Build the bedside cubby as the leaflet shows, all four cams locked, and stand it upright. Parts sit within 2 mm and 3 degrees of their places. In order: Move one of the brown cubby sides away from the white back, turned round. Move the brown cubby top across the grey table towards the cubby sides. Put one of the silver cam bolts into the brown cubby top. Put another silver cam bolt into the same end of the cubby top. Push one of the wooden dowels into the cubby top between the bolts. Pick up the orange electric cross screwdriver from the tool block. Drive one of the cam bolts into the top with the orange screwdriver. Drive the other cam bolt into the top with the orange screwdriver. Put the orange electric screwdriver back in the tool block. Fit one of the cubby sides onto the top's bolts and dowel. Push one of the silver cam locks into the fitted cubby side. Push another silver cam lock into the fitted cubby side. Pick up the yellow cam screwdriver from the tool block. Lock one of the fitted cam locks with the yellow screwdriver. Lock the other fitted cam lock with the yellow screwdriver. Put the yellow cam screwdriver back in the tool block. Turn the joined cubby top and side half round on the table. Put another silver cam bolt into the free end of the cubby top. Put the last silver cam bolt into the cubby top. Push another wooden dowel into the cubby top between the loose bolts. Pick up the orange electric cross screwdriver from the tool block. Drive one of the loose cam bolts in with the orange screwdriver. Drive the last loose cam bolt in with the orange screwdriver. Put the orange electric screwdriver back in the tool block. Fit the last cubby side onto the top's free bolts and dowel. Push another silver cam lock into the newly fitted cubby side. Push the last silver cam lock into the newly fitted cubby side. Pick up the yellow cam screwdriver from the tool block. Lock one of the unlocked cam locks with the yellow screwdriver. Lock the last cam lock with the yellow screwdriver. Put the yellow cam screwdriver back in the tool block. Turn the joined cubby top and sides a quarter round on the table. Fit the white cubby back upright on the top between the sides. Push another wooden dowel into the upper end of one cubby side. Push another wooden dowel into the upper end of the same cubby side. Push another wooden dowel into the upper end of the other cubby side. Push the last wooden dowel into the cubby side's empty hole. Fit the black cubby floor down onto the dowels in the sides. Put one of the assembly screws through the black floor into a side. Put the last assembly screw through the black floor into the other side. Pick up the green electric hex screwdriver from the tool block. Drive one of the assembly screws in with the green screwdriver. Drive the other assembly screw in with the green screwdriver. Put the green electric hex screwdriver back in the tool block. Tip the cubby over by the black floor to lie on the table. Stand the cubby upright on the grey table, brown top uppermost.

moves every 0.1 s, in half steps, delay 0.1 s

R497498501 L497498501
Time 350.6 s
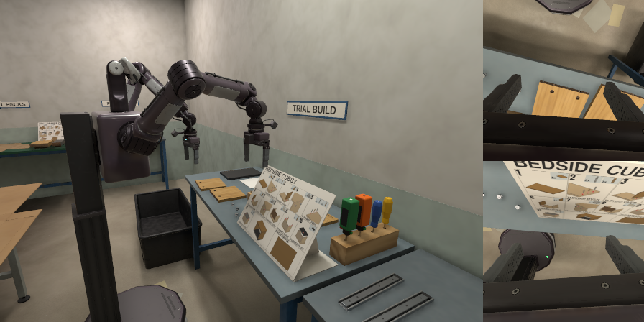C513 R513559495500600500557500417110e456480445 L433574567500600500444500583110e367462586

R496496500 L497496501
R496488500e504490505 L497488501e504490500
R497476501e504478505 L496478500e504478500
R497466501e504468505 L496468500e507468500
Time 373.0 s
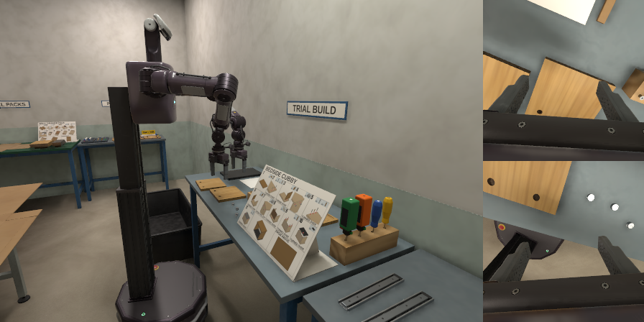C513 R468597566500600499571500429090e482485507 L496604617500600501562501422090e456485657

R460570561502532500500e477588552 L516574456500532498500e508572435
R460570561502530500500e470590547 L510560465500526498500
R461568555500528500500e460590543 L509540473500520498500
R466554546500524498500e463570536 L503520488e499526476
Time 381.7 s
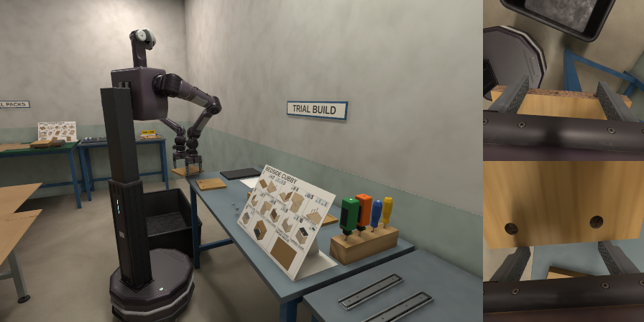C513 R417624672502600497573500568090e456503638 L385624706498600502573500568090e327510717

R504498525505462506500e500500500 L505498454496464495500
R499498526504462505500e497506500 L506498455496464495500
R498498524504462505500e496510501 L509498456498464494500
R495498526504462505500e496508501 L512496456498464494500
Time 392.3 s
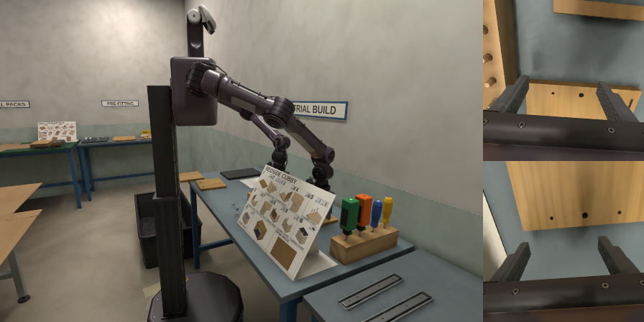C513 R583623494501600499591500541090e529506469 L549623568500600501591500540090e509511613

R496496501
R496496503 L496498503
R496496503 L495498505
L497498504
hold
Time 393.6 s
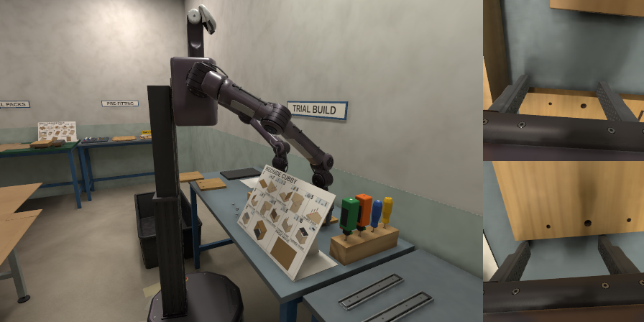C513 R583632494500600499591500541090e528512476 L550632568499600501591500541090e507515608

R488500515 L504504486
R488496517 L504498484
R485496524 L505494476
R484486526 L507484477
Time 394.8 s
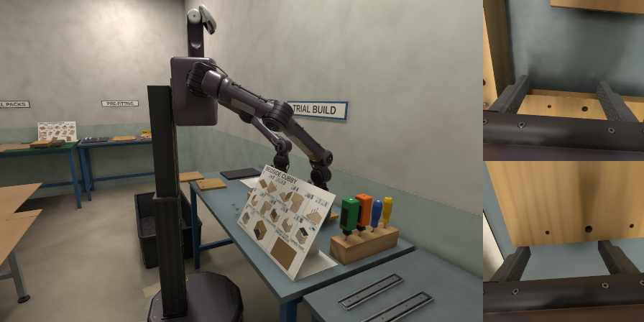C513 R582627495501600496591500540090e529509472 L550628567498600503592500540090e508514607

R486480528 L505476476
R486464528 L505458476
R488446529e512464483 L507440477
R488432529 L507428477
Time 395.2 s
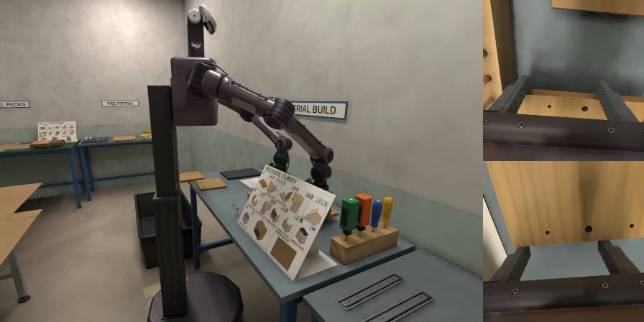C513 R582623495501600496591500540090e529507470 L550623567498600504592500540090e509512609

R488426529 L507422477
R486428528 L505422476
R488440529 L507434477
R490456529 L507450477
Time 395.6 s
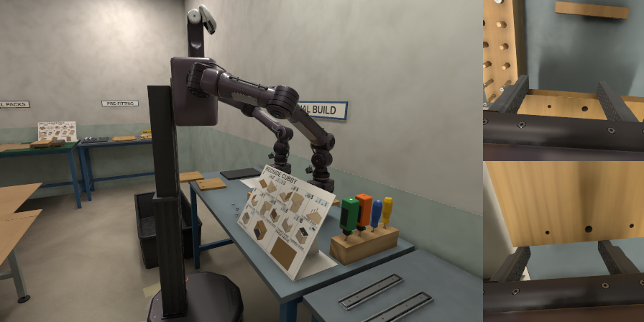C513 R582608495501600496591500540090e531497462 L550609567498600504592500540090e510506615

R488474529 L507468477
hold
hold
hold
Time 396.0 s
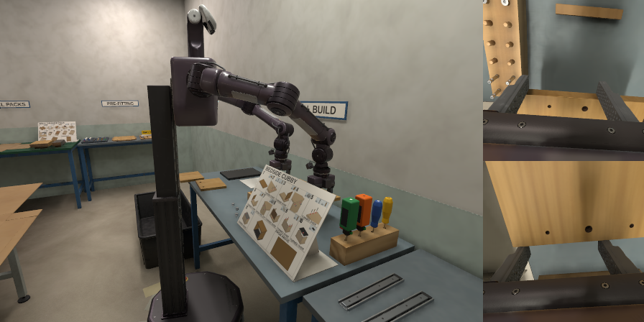C513 R582605495501600496591501540090e531494460 L550606567498600504592500540090e511504617

B498502503
B491510511
B482521522
B473531532
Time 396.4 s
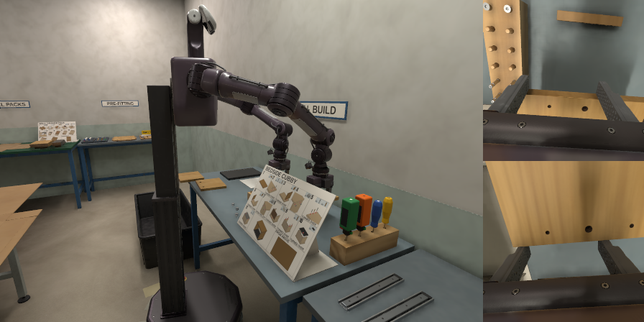C513 R581606499501600497591501542090e530494463 L548606571497600504591501542090e508503620

B466538540
B461543545
B461544546
B463541544
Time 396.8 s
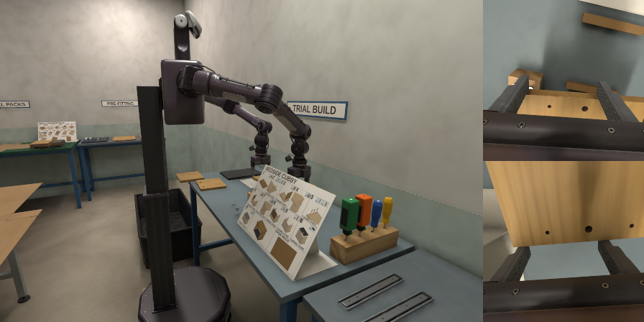C513 R565604534502600496584501554090e521494487 L523605601498600503585500553090e481503642

B468535538
B475527530
B484517520
B493507509
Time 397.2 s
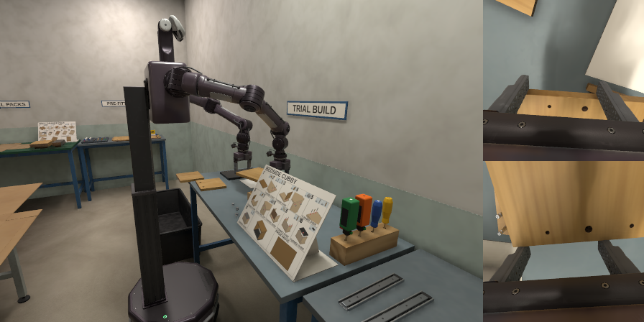C513 R549604560502600496578501562090e509494511 L499605621498600503578500562090e452504658

hold
hold
hold
hold
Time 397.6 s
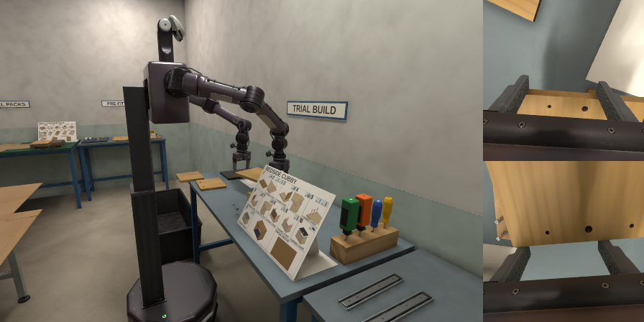C513 R549605560502600496578501563090e508494514 L500606621497600503578501563090e448504659

hold
hold
hold
hold
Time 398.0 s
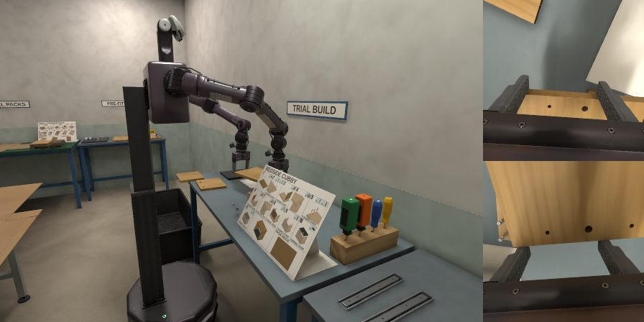C513 R548604561502600496578501563090e508494513 L498605622497600503578500563090e448503660

hold
hold
hold
hold
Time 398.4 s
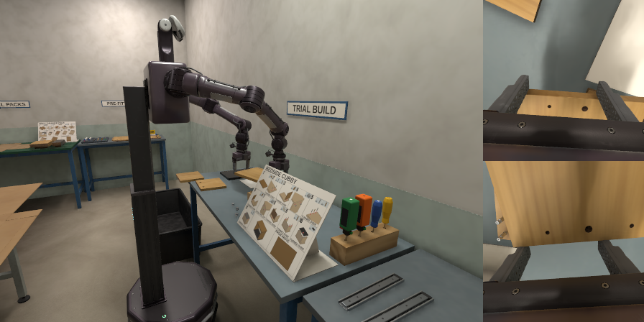C513 R549605560502600496578501563090e508494514 L499606622497600503578500563090e448504660

hold
hold
hold
R498492532507490505500 L515488474494492493500
R513492540507480505500 L516486468494482493500
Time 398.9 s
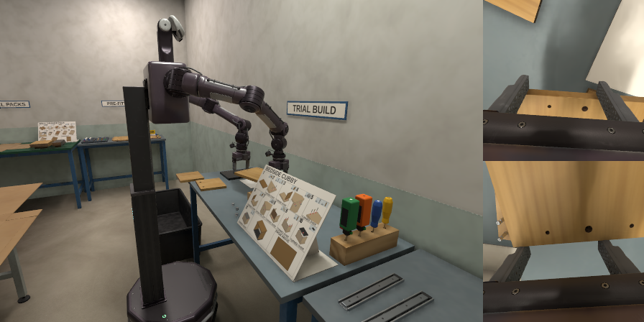C513 R549605561502600497577501563090e508494515 L499606622497600503578500563090e448504660

R528490553506472502500 L514484462496474494500
R533490561506466502500 L513482460496468494500
R523488568505462504500 L504482458494464493500
R507488572505462504500 L495482459494464493500
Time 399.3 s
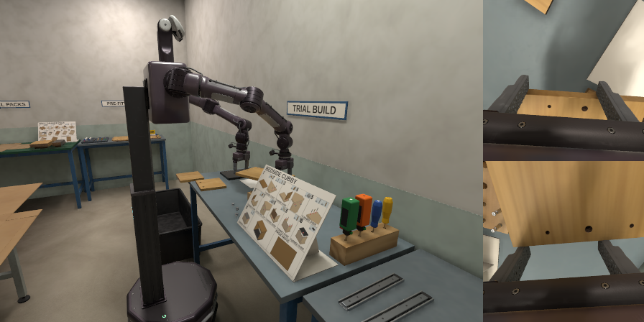C513 R560604567502600497563501578090e507495531 L498605617496600503563500578090e448506658

R486488574505462504500 L483480463497464492500
R467490575505464504500 L471480466497466492500
R447492571505468504500 L464482472497470492500e484502522
R434494565504472506500 L460484477497474492500e489488526
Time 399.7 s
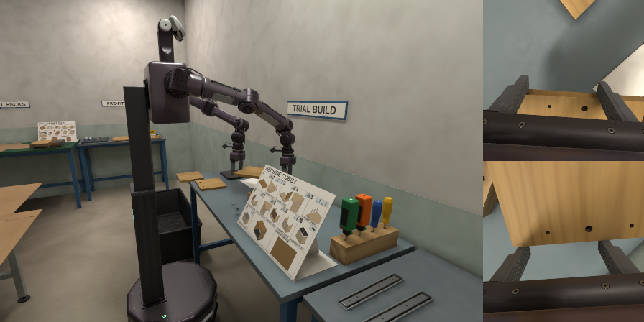C513 R562602578503600497543501590090e505496542 L491603613496600502544500590090e445508660

R423498559504476506500 L456484481497476492500e484490528
R418498557504478506500 L455484483497480492500e484490528
R413498553503478508500 L454486485497480492500e487486525
R411502552503478508500 L454490485497480492500e484494522
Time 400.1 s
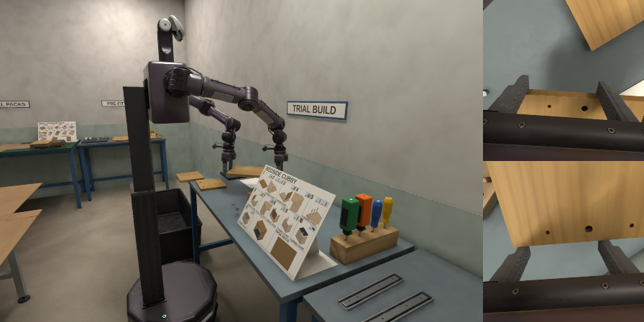C513 R553601589504600498527501596090e505493542 L477603610496600502527500596090e441508666

R411506547503478508500 L458494482498480490500e482504516
R412510544503478508500 L459500479499478491500
R414516540503476508500 L464504472499478493500
R416522534503474508500 L469510465499476493500
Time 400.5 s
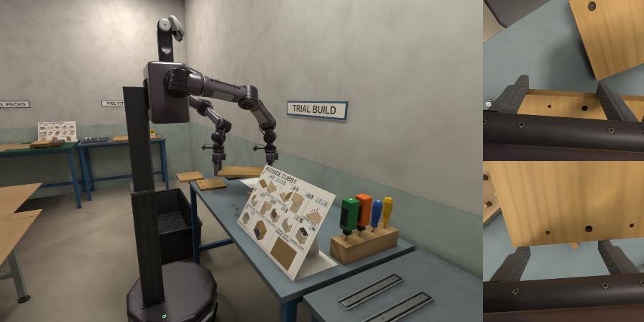C513 R539602598504600499510501599090e505493544 L461604607496600501511500599090e436511669

R420528530503472508500 L478516458499474491500
R425532525501472507500 L484522454499474491500
R429538520501470509500 L493528449499472491500
R433542515501470509500 L500532448501472492500
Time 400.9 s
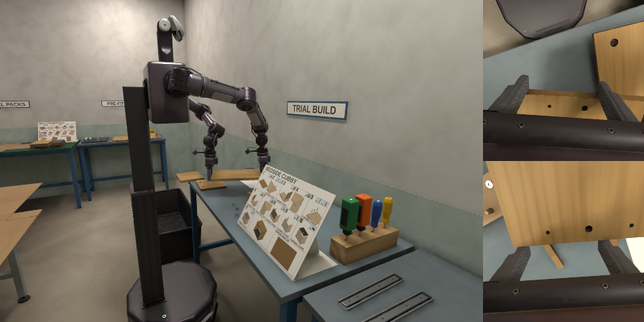C513 R530607603505600499494501600090e503495547 L451609599495600500495500600090e435517666

R439546507501472509500 L510536446501474492500
R444550500501472509500 L515538443501474492500
R444552498499472508500 L521540446501474492500
R448550495500474506500 L523540449503474493500e491538449
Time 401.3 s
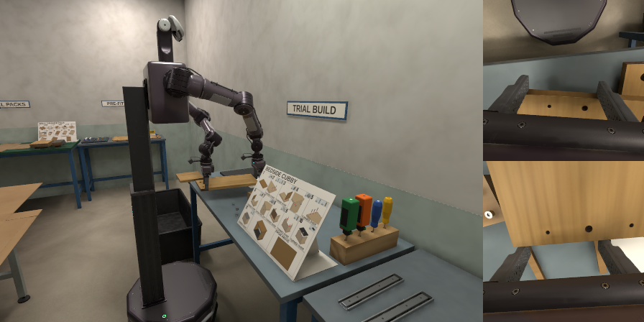C513 R524617606504600500474501597090e500500551 L447618586495600499475500597090e435526655

R450544494499478508500 L524534462503480493500e481538457
R456538492499484508500 L524528478504486491500e479530472
R462530493499490508500 L525522493504492491500e483518484
R466526492 L524518504503496493500e490510494
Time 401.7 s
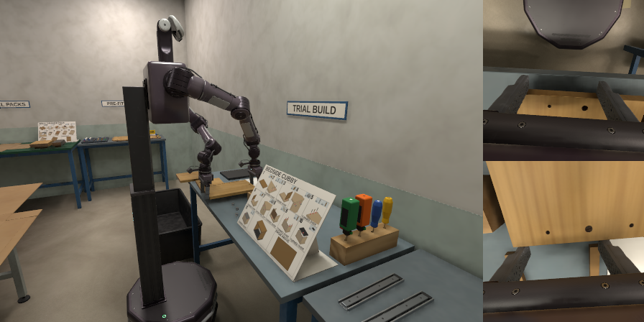C513 R520626606504600501460501592090e496505554 L448627575496600499461500592090e430535645

R468526493e481530505 L524516510e492506499
R468526493e479532504 L521516511e493506501
R476516494e479526509 L516508509e490504502
R484508498 L509498504e488506502
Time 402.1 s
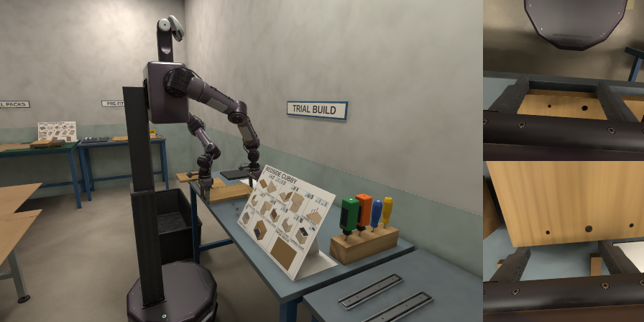C513 R520631607504600501459501591090e493510556 L448632574496600498460500592090e427538643

R491502501 L500496500e488506504
R499496502498498504500 L494492498e486508503
R504476502 L492476499e481510503
R503458499 L494460500e477512503
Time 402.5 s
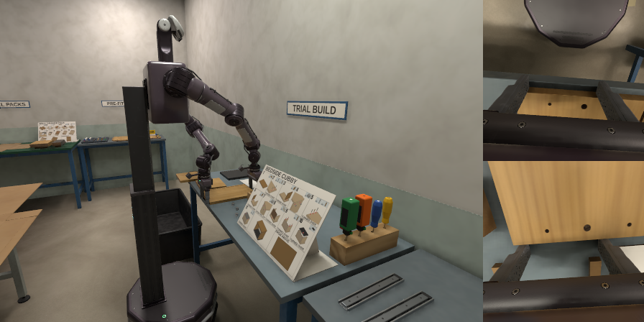C513 R520632607501600500458500591090e489513558 L447632574499600499459500591090e424540643

R501448498 L498454499
R499452497 L498456499
R499470497 L498472499
hold
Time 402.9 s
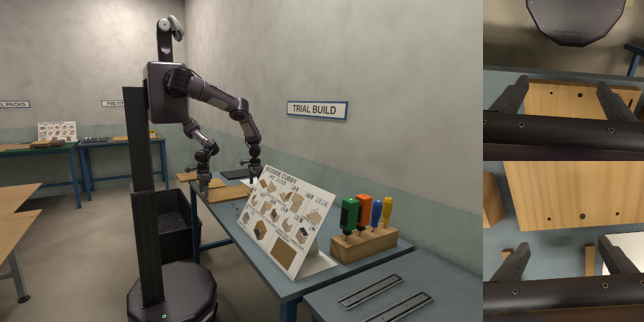C513 R520622607501600500458500591090e497505554 L447622574499600500459500591090e420542644

hold
hold
hold
hold
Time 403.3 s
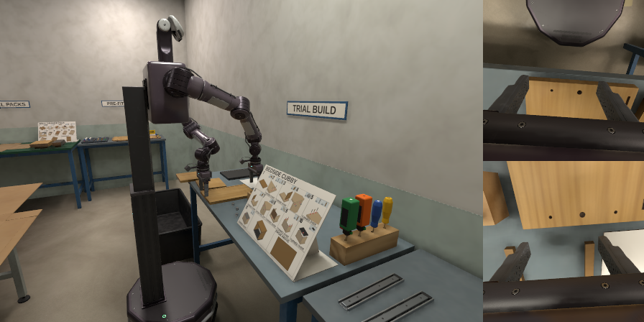C513 R520621608501600500458501591090e496505554 L447621574499600500459500591090e420542644

R497500497
hold
hold
hold
R499482487500508500500
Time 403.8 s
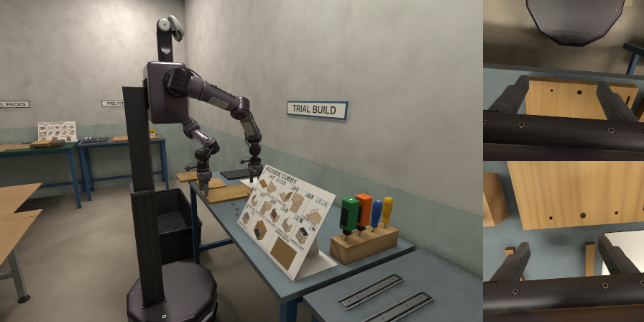C513 R520622607501600500458501591090e496505554 L447622574499600500459500591090e420542644

R500464474500518500500
R504446460500526500500
R503434451502534501500
R505426448502536501500
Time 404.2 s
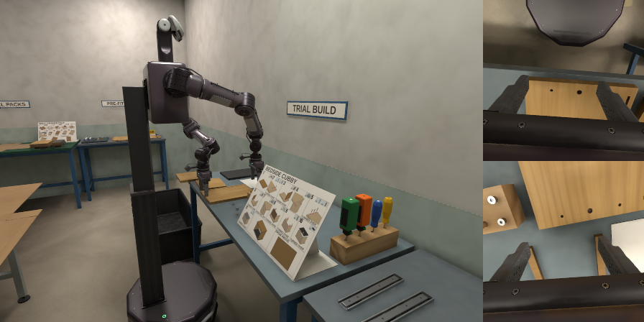C513 R521611600501600500476500597090e504498541 L447622574499600500459500591090e420542644

R503426447500536500500
R502426449500538500500
R501428451499538502500
R504428450499536502500
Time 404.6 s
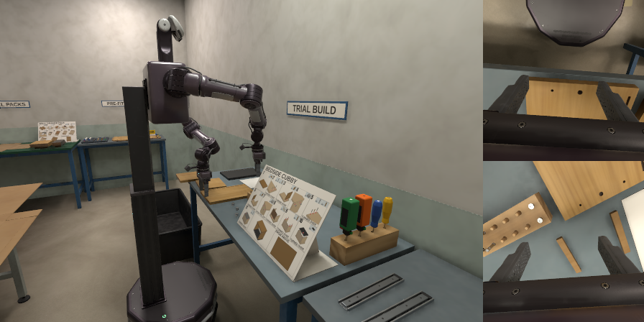C513 R522597589501600501501499600090e508492528 L447622574499600500459500591090e420542644

R504428450498536499500
R502428449498536499500
R502428449499536502500
R504426450499536502500e497456451
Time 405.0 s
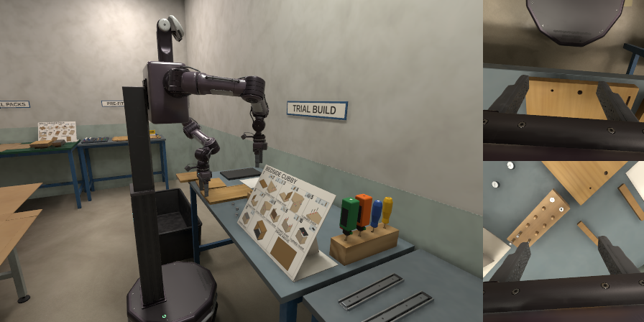C513 R524581578501600500529499596090e509485513 L447622574499600500459500591090e420542644

R503426451500536500500e493434456
R501426451500538500500e488424460
R502428449499538502500e484428461
R504428450499536502500e479438461
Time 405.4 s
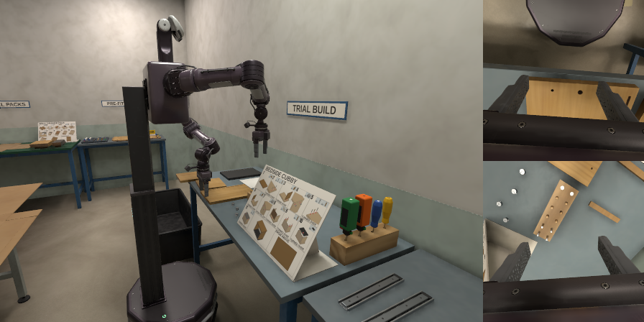C513 R525565567501600500555499584090e507471501 L447622574499600500459500591090e420542644

R503426451499536502500e476444460
R501428451500536500500e473456461
R502428449498536499500e470458457
R502428449499538502500e471466462
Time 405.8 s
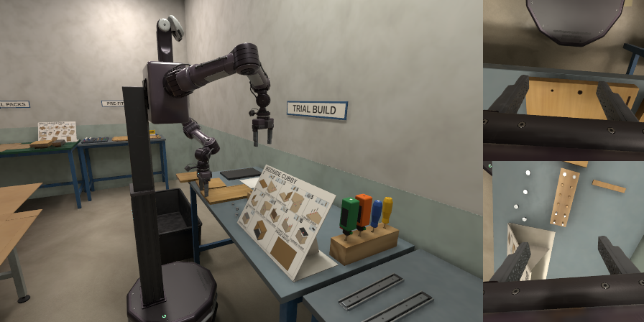C513 R526549555501600500576499565090e502459490 L447622574499600500459500591090e420542644

R502428453499536502500e469466465
R501442461498528499500e473470476
R501458472498520499500e482480486
R499478487500510500500e493490497
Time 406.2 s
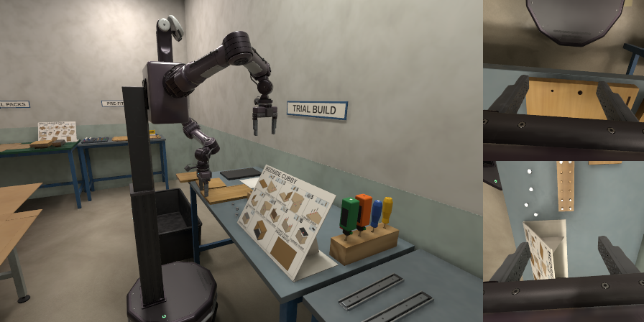C513 R527534545501600500590499543090e493451481 L447621574499600500459500591090e420542644

hold
hold
hold
hold
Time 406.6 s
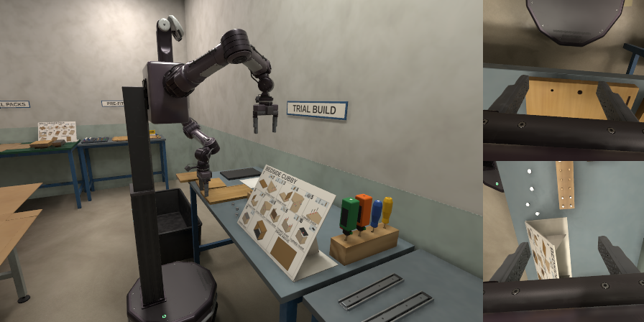C513 R527534544500600500591500542090e493451481 L447622574499600500459500591090e420542644

hold
R495496502
hold
R497498503
hold
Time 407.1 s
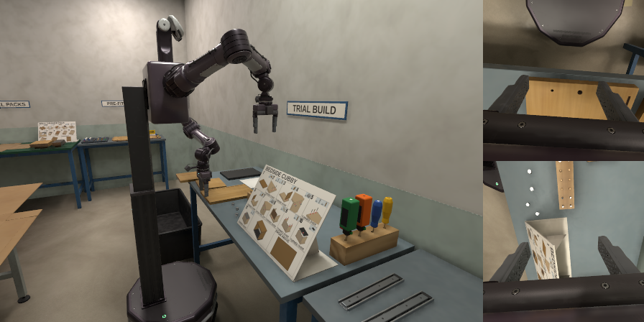C513 R527533545500600500591500542090e493451480 L447621574499600500459500591090e420542644

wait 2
B500498500
B500490500
B499479500
B499468499
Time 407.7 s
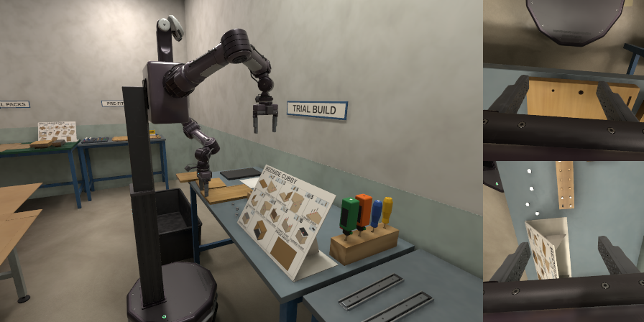C513 R527533544500600500591500542090e494451479 L447621573499600500459500591090e421542642

B498460499
B498454499
B498450499
B499449499
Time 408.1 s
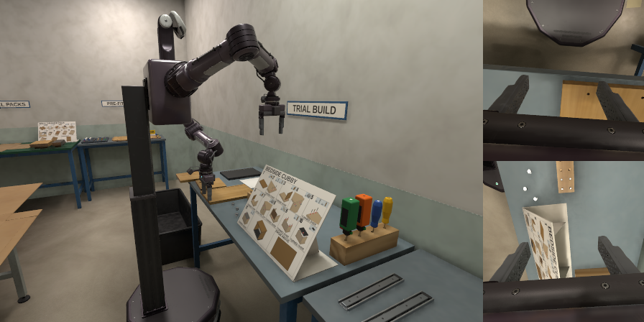C513 R534534527500600500591500542090e500451463 L454621557499600500459500591090e427542626

B499451499
B499456499
B498462499
B499470499
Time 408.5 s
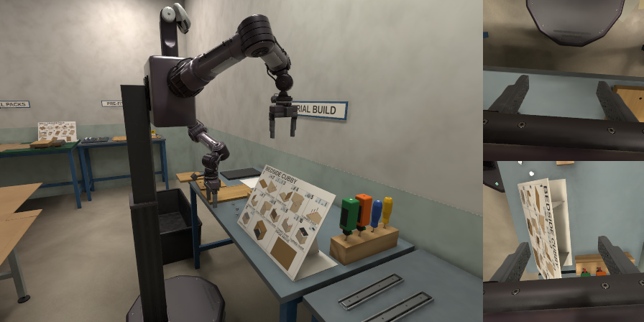C513 R543534506500600501591500542090e508450443 L462622536499600500460499592090e436542607

B499481500
B500492500
hold
hold
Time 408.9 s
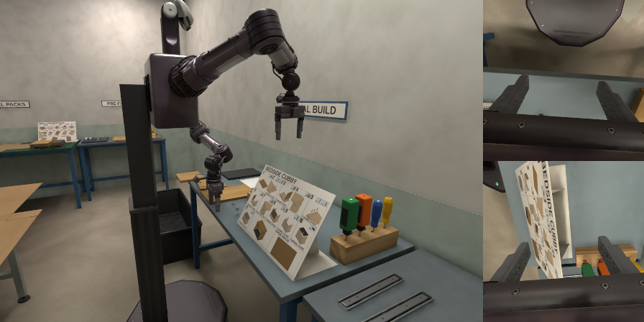C513 R546534497500600501591500542090e512450435 L466622527499600500460499592090e439542598

hold
hold
R499500491500502500500
hold
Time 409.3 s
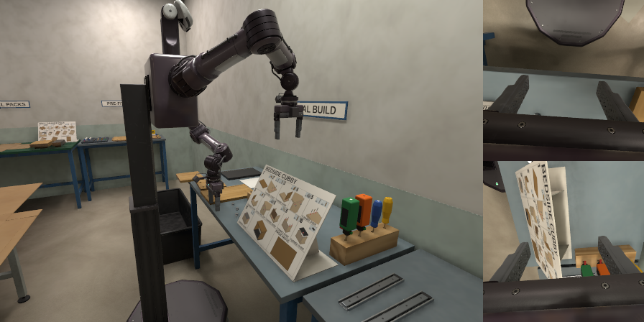C513 R546533499500600500591500542090e511451435 L466621529499600500460500592090e439542598

hold
hold
R496498505 L498492506500508500460
L501486507500518500460
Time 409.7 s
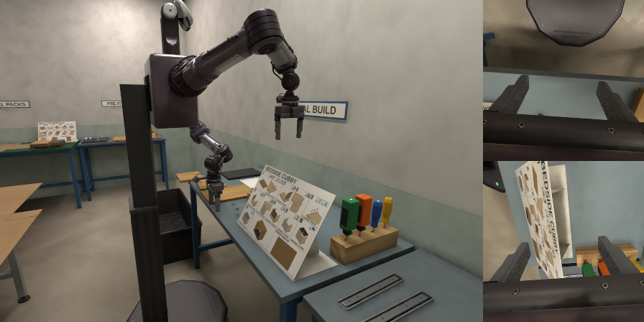C513 R546533498500600500591500541090e511450435 L466621528499600500460500592090e439542598

L508478507500526500460
L513474512500532500500
L524474514500536500460
L534474518500538500460e543468516
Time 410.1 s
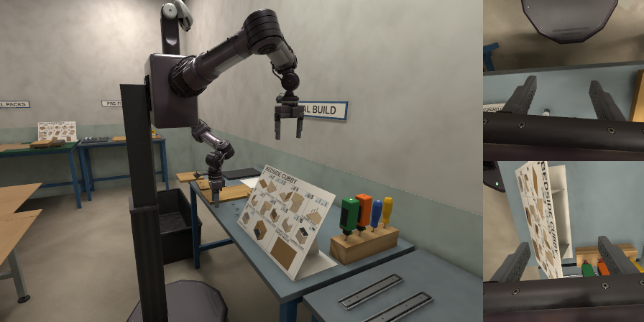C513 R546534498500600500591500541090e511451435 L468617530499600500478500597063e442540599

L545474523498536499472e559452520
L553476524500536500500e566442518
L561478525500536500500e566436512
L569478526500536500500e561432510
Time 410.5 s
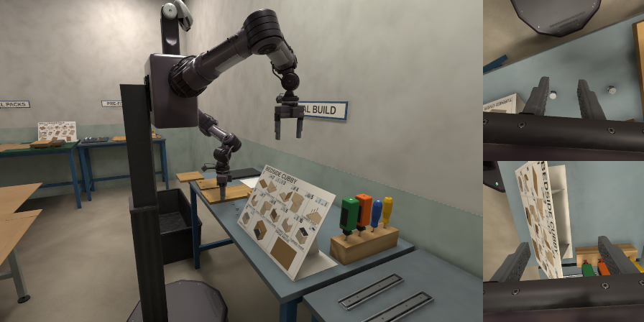C513 R546534498500600500591500541090e511451435 L478612534499600500506500600030e454531603

L577480529500536500500e548442504
L578480530500536500500
L577480529498536499500
L576482527498536499500
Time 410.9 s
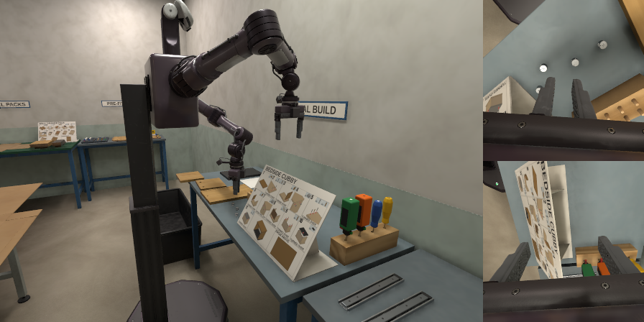C513 R546534498500600500591500541090e511451435 L495608540499600500534500594022e464518604

L571486523501538498500
L565490516501538498500
L558496511500536500500
L553500509500536500500
